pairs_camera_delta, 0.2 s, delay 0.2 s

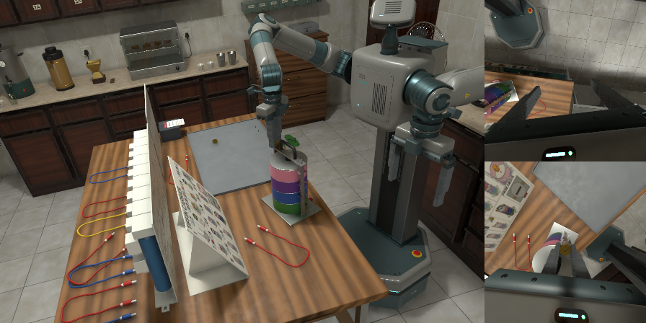R 123 -71 1326, 11 84 54, 66 -46 59, 25. L 454 69 939, 11 84 54, 49 42 -76, 128. Base. Camera 915, -11 -84 -53

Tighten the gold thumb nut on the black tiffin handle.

R: position x=+1 y=-1 z=-1 rotation rx=+2.2 ry=+16.6 rz=+10.6 grip=-25 | L: position x=+0 y=+0 z=+0 rotation rx=-0.1 ry=+0.0 rz=+0.0 | base forward=+0 left=+0 turn_left=+0.0
